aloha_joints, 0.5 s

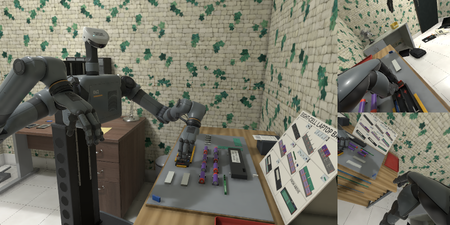R joints -13 66 50 119 -102 96 -172, 399 -405 237, 0 -1 -100, 100 -1 0, 96, tips 17 -13 122, 29 106 123, 6 107 125, -18 107 121. L joints 45 27 -33 96 75 -77 -22, 565 -21 58, -11 -12 -99, -23 97 -9, 0, tips 17 -41 123, 24 -53 125, 6 -53 124, -14 -43 57. Torso joints 601. Base. Camera 922 -881 461, -43 87 -22, 89 45 2
[0.786, 0.478, -0.584, 1.671, 1.306, -1.352, -0.383, 0.00, 0.017, -0.041, 0.123, 0.024, -0.053, 0.125, 0.006, -0.053, 0.124, -0.014, -0.043, 0.057, -0.226, 1.157, 0.879, 2.082, -1.780, 1.671, -3.006, 1.00, 0.017, -0.013, 0.122, 0.029, 0.106, 0.123, 0.006, 0.107, 0.125, -0.018, 0.107, 0.121, 0.601, 0.000, 0.000, 0.000]

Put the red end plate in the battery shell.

[0.774, 0.477, -0.589, 1.671, 1.298, -1.340, -0.391, 0.00, 0.022, -0.071, 0.107, 0.022, -0.033, 0.115, 0.006, -0.039, 0.116, -0.013, -0.043, 0.057, -0.226, 1.157, 0.879, 2.082, -1.780, 1.670, -3.006, 1.00, 0.017, -0.013, 0.122, 0.029, 0.106, 0.124, 0.006, 0.107, 0.125, -0.018, 0.107, 0.121, 0.601, 0.000, 0.000, 0.000]
